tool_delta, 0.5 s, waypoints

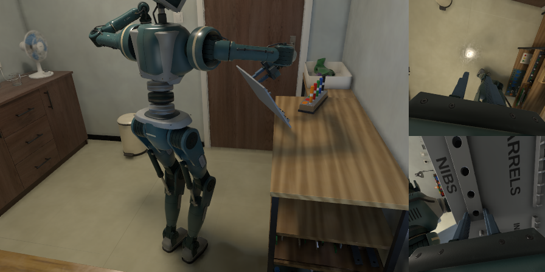R 244 459 1518, -82 56 -15, 55 83 10, 30. L -342 310 1837, 3 100 8, 96 0 -27, 36. Base. Camera 1486, -2 45 89, 100 5 0

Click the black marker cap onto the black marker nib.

R500498499500500500470 L500499500500500500500 B490416420
